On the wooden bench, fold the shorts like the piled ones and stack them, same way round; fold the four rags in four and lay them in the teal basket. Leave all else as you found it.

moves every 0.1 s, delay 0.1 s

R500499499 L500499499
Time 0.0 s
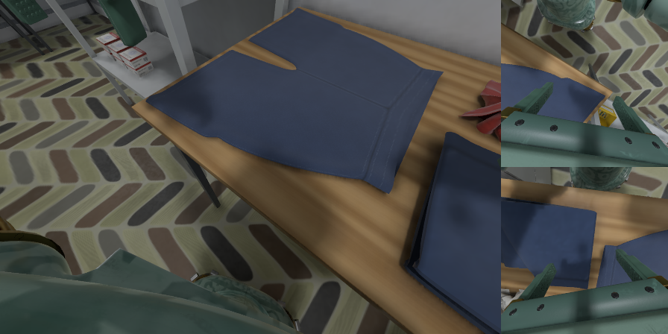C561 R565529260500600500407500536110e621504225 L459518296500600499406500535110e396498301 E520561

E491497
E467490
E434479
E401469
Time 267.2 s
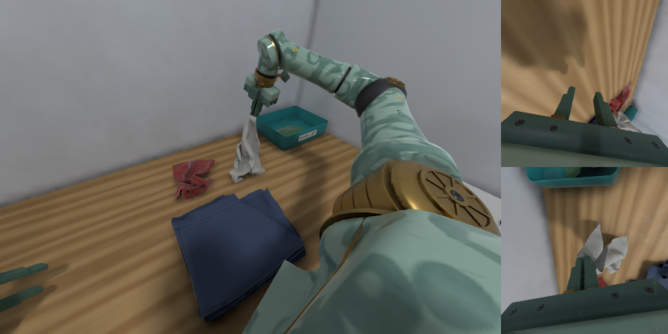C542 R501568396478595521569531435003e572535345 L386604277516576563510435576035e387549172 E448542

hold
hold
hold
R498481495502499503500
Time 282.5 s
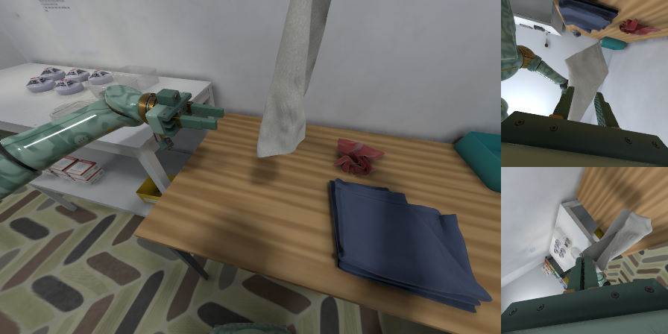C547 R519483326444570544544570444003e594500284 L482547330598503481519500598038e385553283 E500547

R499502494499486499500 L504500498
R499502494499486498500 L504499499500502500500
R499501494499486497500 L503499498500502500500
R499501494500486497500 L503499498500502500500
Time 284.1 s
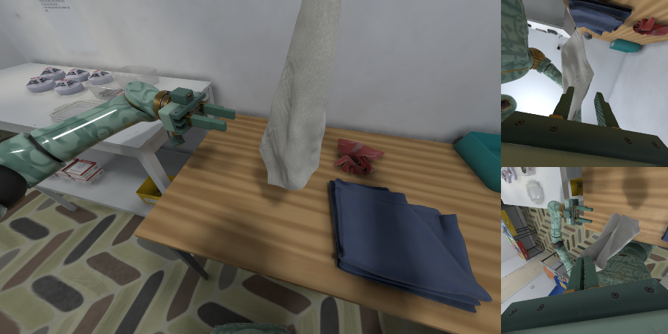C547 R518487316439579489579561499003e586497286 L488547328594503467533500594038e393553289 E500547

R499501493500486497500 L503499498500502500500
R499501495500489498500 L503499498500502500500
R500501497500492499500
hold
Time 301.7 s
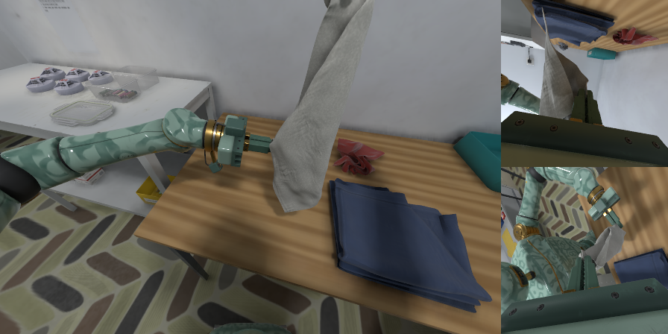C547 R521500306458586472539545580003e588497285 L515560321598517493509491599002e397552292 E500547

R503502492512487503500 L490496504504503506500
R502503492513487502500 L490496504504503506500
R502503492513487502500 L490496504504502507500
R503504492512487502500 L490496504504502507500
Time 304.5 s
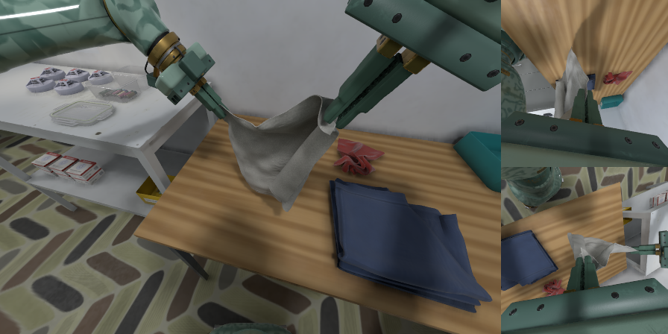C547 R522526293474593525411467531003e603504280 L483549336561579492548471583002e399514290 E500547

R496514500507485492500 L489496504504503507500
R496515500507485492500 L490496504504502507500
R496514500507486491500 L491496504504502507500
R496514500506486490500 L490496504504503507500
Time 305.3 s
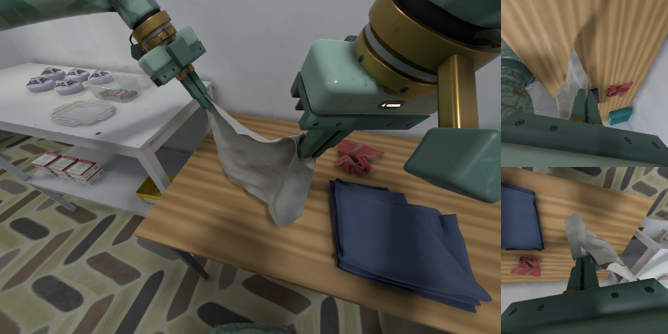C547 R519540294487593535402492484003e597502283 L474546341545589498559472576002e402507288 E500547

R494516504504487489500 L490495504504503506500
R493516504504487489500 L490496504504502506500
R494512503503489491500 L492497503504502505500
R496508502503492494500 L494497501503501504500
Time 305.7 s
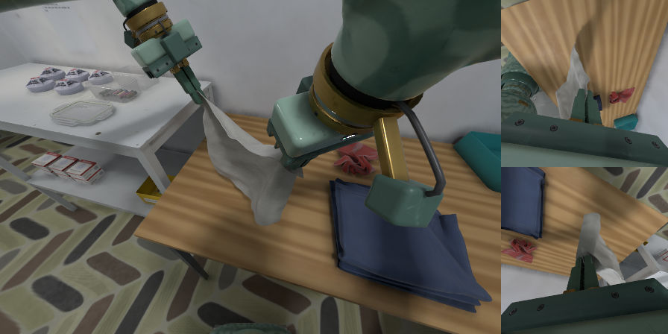C547 R516547296495592539407510465003e590499286 L469544343536593502564474572002e404504287 E500547

R499504501502496497500
L500499500
hold
hold
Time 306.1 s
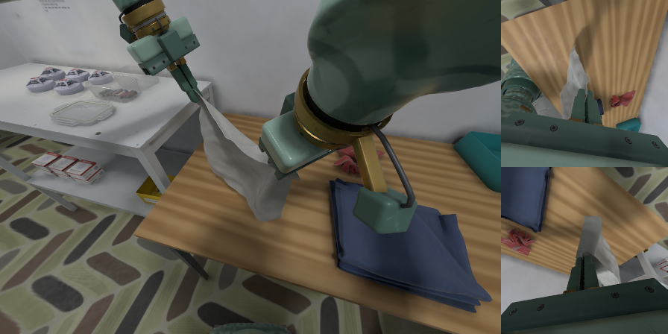C547 R515549297498591541411517458003e587499287 L468543343533594504566474570002e404502287 E500547

hold
hold
hold
hold
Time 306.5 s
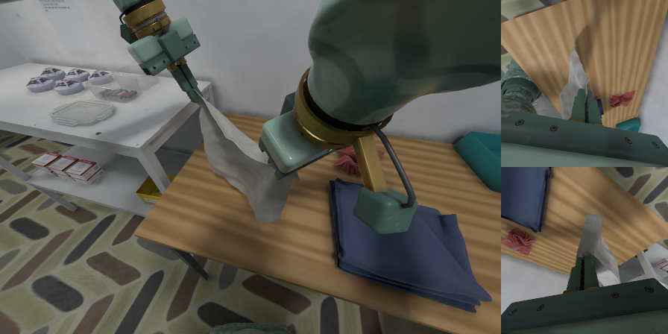C547 R515549297498591541411517458003e588499287 L468543343533594504566474571002e404502287 E500547

L500499499500501500500
hold
hold
hold
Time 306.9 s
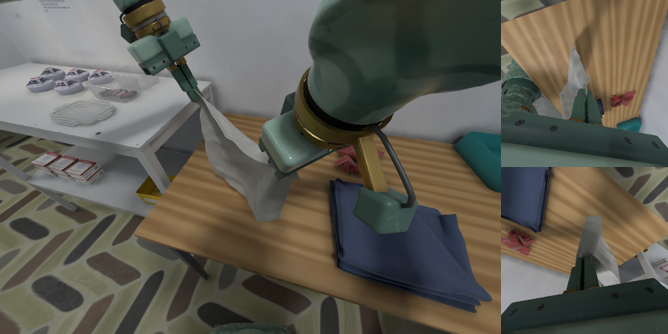C547 R515549297498591541411517458003e588499287 L468543343533594504567474570002e404502287 E500547

hold
hold
hold
hold
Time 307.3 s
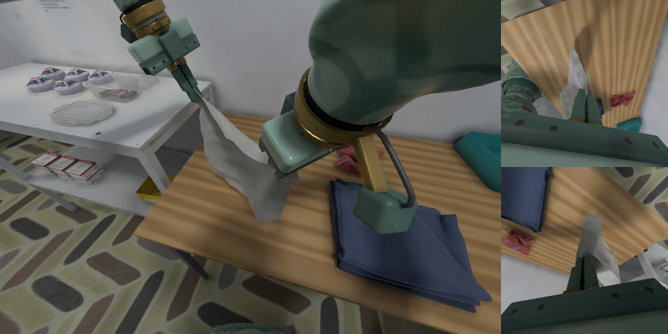C547 R515549297498591541411517458003e588499287 L468543343533594504567474570002e404502287 E500547

hold
hold
hold
hold
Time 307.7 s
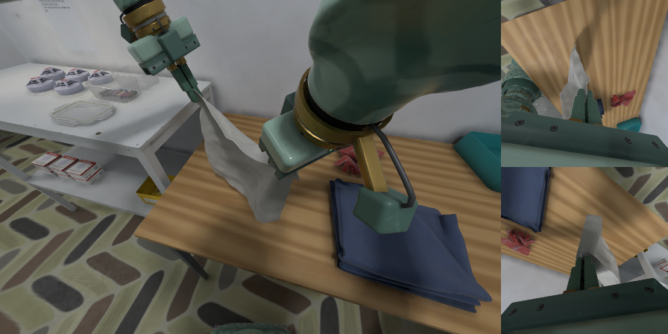C547 R515549297498591541411517458003e588499287 L468543343533594504567474570002e404502287 E500547

hold
hold
hold
hold
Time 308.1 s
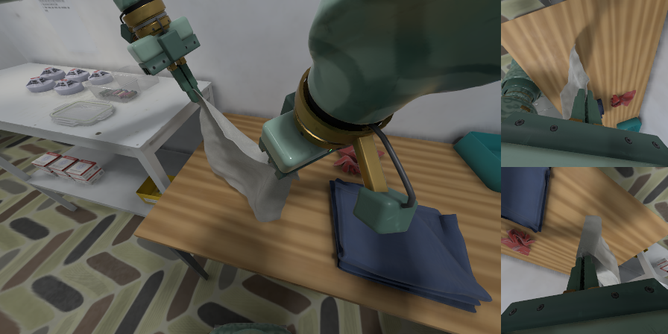C547 R515549297498591541411517458003e588499287 L468543343533594504567474570002e404502287 E500547

hold
hold
R500499499499498499500 L499500500500500501500
R500499498498496499500
R502499497498495498500 L499499501499500502500
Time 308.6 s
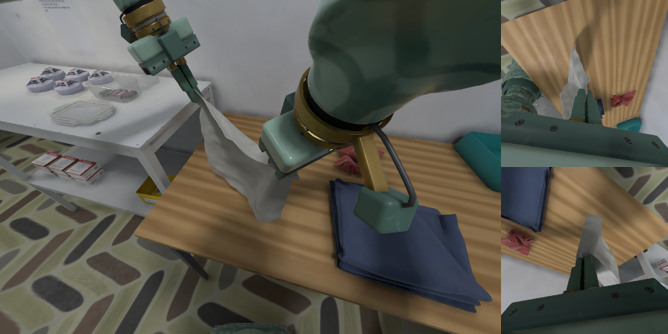C547 R515549297498591540411517457003e588499287 L468544344532595504567474570002e404502287 E500547

R503499497498494496500 L498499502499500503500
R503499497497493496500 L497499502500500503500
R502499497497494496500 L497500502500500502500
R501499498497495497500 L498500501500500502500
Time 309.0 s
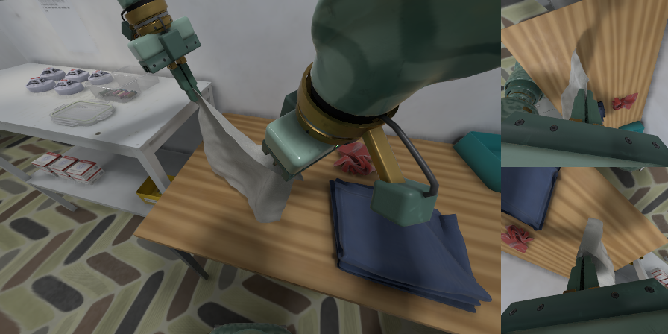C547 R516549296499593537416519449003e588498286 L467543344529596503567477570002e406501287 E500547

R501499498498496498500 L499500500500500502500
L499499500
hold
hold
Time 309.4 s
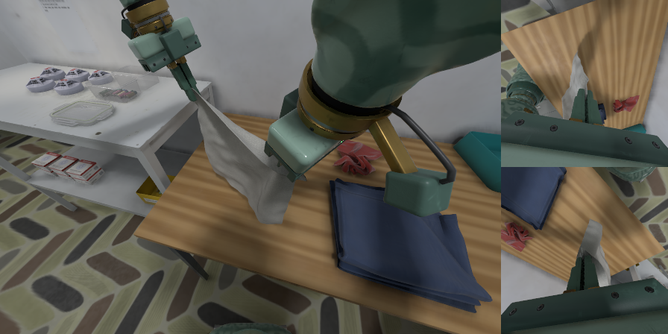C547 R516549295500594534420520443003e588498286 L466543345527596503568479570002e407501287 E500547

hold
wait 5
R501507499 L501504500500500499500
R501515500500501500500 L501509500501500498500
R502523502500503500500 L502515501502500496500
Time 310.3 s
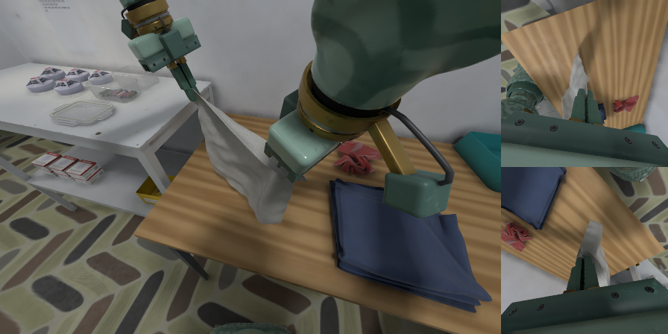C547 R516550295500594534420520444003e588499286 L466544345527596503568478570002e407501288 E500547

R503527503501503500500 L504518502502500495500
R505528503501503501500 L505520504502500494500
R506526505501504501500 L507520505503500495500
R508523507500504501500 L510519508503499496500
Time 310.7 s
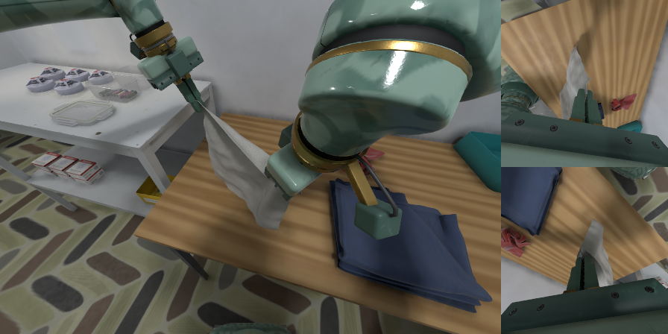C547 R518561297501594535417520447003e589504289 L468552346534594506566472570002e403507289 E500547

R510519509500504501500 L512518511503499498500
R514517512500504502500 L516518515504499499500
R516516515500504502500 L519517517504500499500
R517516515500505502500 L519517518504500499500
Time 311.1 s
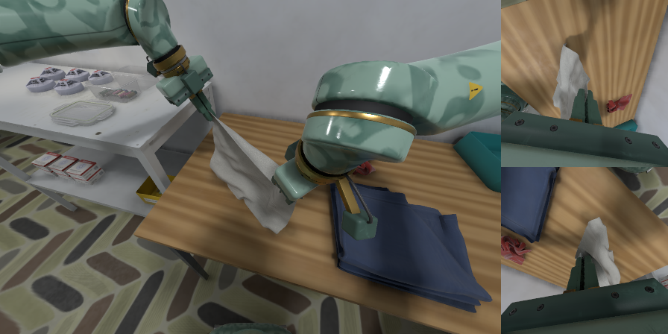C547 R522570301501594535414519453003e593510290 L473560352537592511564466569002e405512292 E500547

R516515515501504502500 L518518518504499498500
R515516514500504501500 L517518517504499498500
R514516513500504501500 L517518516504499498500
R514516513500504501500 L516519515504499498500
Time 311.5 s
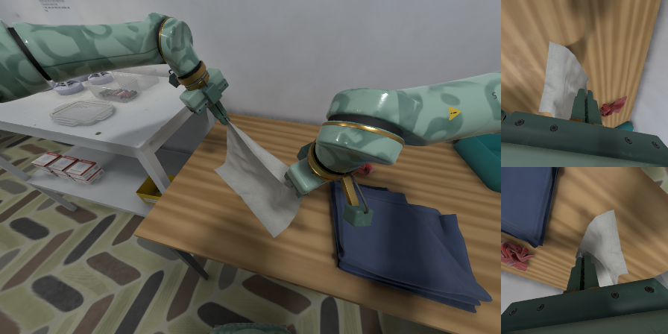C547 R530579309501594535410516460003e602518288 L482570360539591516563461567002e413519298 E500547

R514516514501503501500 L516519515504500498500
R514516513501503502500 L516518515504500498500
R514516513500504502500 L516518515504499498500
R514515513500504501500 L516518515504499498500
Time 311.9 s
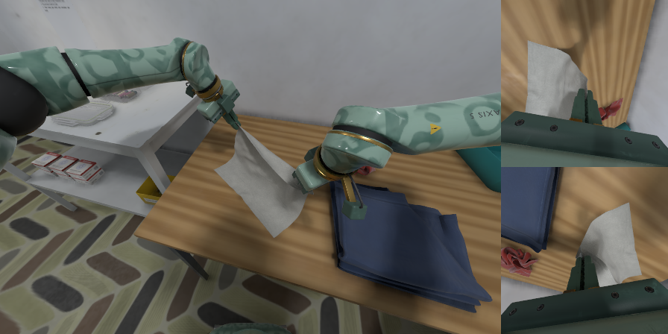C547 R536586315501594535408514464003e607524285 L489578367542588521561456565002e420526301 E500547

R514515514500503501500 L516519516505499498500
R514516514501503501500 L517518516505499498500
R515515513501503501500 L517517516505499498500
R515515513500503501500 L517517516505499498500
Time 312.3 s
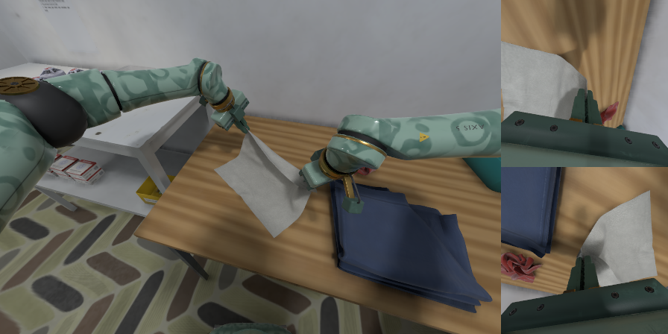C547 R541592321501594535406513468003e610527284 L495586374543586526559451564002e426531303 E500547

R513514513500502501500 L516517516505499498500
R511512510500502501500 L513514513504499499500
R508508507 L509509509503499499500
R504503503501501500500 L505503504
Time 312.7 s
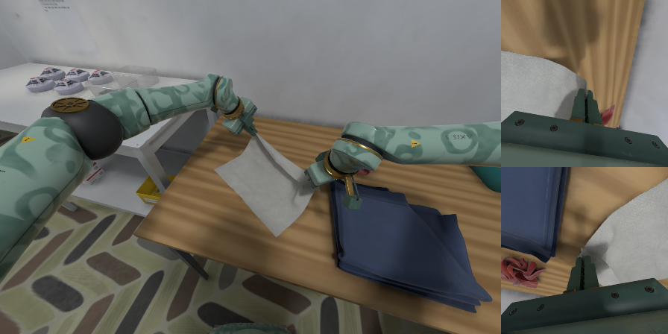C547 R547599327501594535405511472003e613532282 L502593380545583532557446561002e436538304 E500547

L501501501501500500500
hold
hold
R496498496499499500500 L496496497501501500500
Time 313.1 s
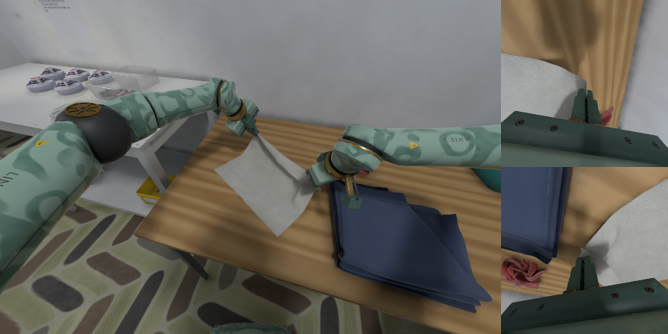C547 R549600328501594535404512473003e614532281 L503594382545583533557444561002e437540304 E500547

R491496491498498499500 L491493493501503500500
R486495486497498498500 L484491489501505499500
R483495483497497498500 L481491486501506499500
R483497483496496498500 L479493485501506499500
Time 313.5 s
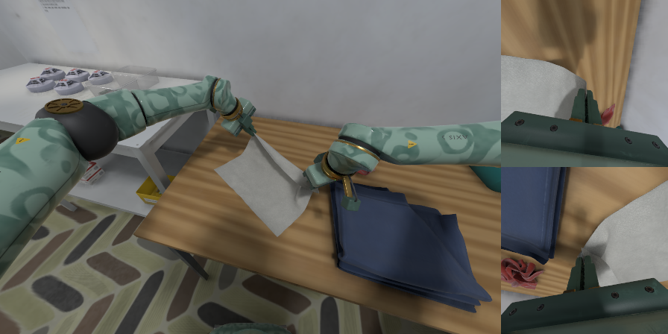C547 R545599324502594533405512470003e611531283 L500592379547582533559443557002e430538304 E500547

R484498484496496499500 L479496485500505499500
R485501487496495499500 L478500485500503499500e471496493
R487503489496494499500 L478503485e472497492
R487504489496495500500 L478506485501501499500e472501491
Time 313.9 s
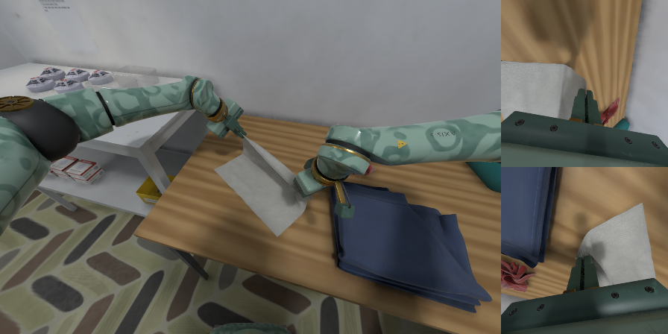C547 R537598317502596527408512462003e605529288 L489591372550581530562442552002e414536301 E500547

R487505489496495500500 L479508486e474502490
R487507489495494500500 L480510486501500498500
R488509490495494501500 L482513486
R489510490495494502500 L483516487501500498500
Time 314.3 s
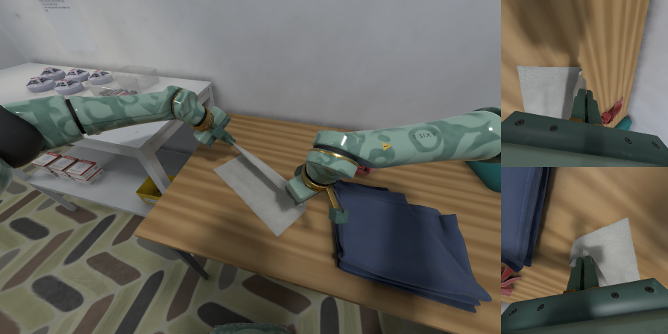C547 R532601313500598521411510455003e602531291 L481594367552580532561440551002e405537297 E500547

R489511490495494501500 L484517488
R489512490495495501500 L486519489
R491513491495495502500 L487520490
R494511493496495502500 L491516493
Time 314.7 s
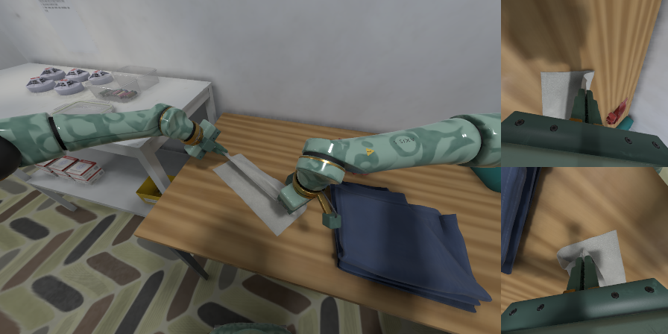C547 R527607309496599513416504446003e599535293 L474603361553578532560438551002e396542292 E500547

R496508495497497501500 L494512495
R498504497 L497506497
hold
hold
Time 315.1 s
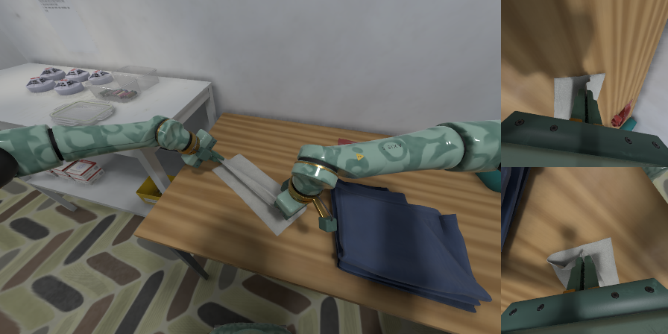C547 R525610307495599509418501443003e598537294 L472608359553578532560438551002e395544292 E500547

R499502498499499500500 L497501499
R497504497497498500500 L495504497
R496507497495498500500 L494507496
R497509496495498500500 L494508495
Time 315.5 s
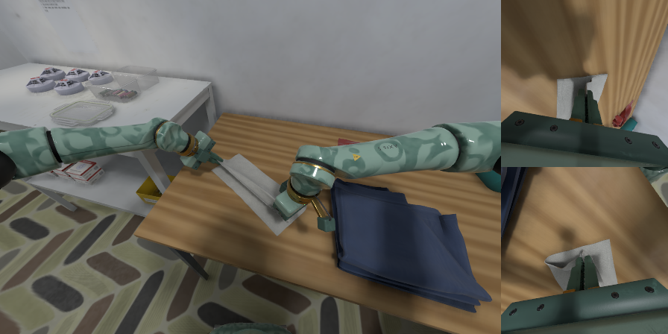C547 R524612307494600505419498441003e597538294 L470610359553578532560438551002e394544291 E500547

R498511497496498498500 L496509496
R499512498497497496505 L497510498500500500505
R500509498498498496500
R499504498500499497510 L499501499500500500510
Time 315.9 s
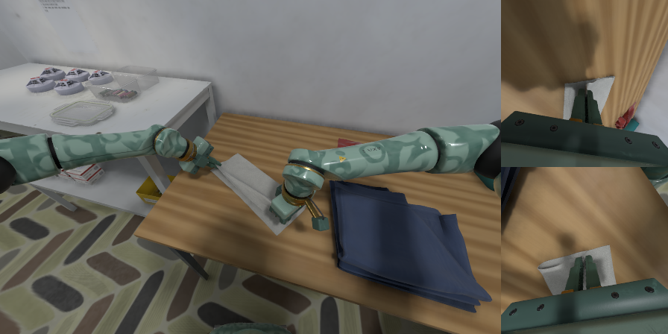C547 R523616306498600500421498439007e594540296 L468614358553578532560439551002e393546290 E500547

R497501497 L499497498
R495500496500499499509 L499495498500500500514
R495500495 L498494498
R495501495500500500510 L496494497500500500504
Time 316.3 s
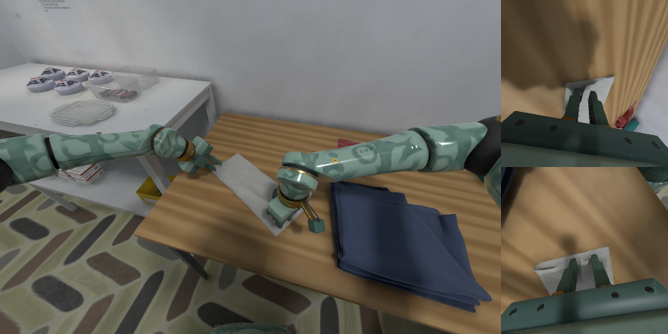C547 R522616305500600500421500438026e591540297 L468612357553578532560438551016e392546290 E500547

R495500495 L495495496
R495500495500500500509 L494495495500500500504
R495500496 L492494494
R496500496500500500506 L491493493500500500503
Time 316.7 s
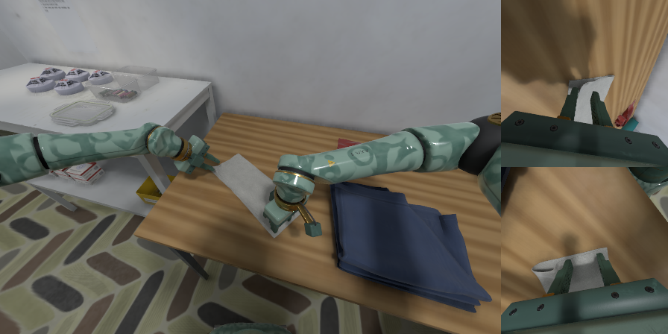C547 R520616303500600500421500438045e589540298 L465610355553578532560438551024e390545288 E500547

R497500496500501500500 L492493493
R498499497500502500500 L492492494500500500504
R498496498500503501500 L493492495
R499492499500503501503 L493491496500500500503
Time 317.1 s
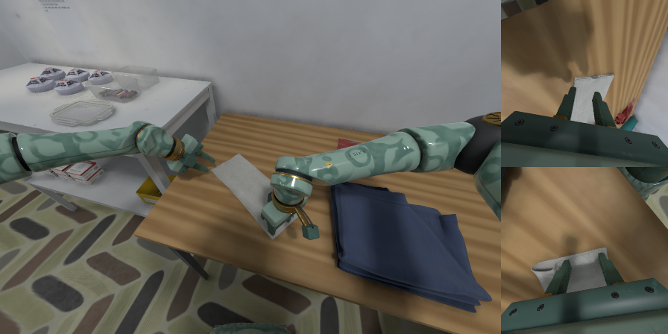C547 R518616302500600500420500441051e588540298 L461607353553578532560438551031e385542284 E500547

R500488500500503500500 L494489495
R500486500500504499500e500496500 L493489495
R499487499500504500500 L494491496
R500491499 L495493498
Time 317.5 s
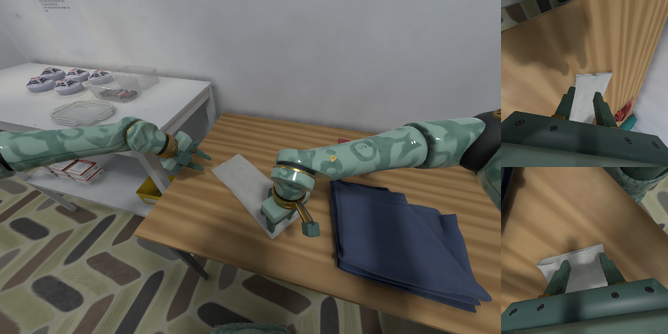C547 R518611302500600500417500444053e589539298 L459603351553578532560439551034e383541282 E500547

R500494500 L495493499
hold
hold
hold
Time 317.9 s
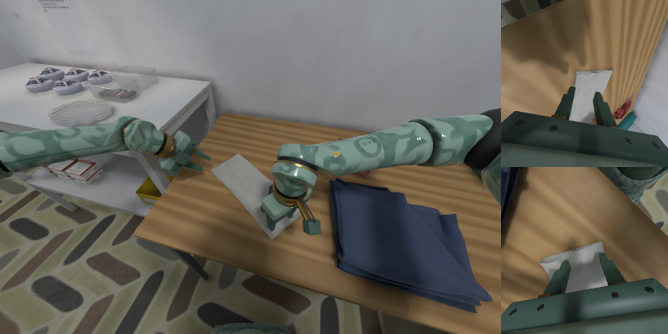C547 R518609302500600500416500445053e589538298 L459603350555578530560438551034e382541281 E500547

hold
hold
R499499498
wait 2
R499500499
hold
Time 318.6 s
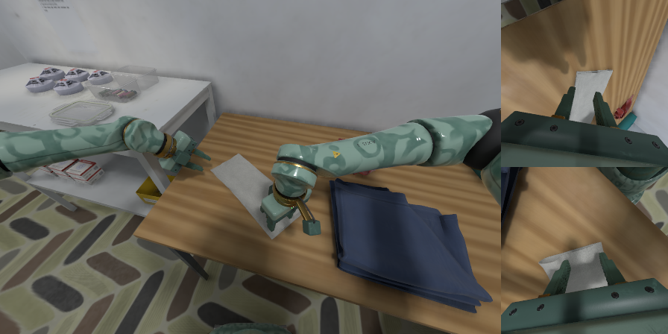C547 R518609301500600500416500445053e589538298 L459603350555578530560438551034e382541281 E500547

L495495502
L502493500e501492501
L510491497e504490504
L517493494e506492506
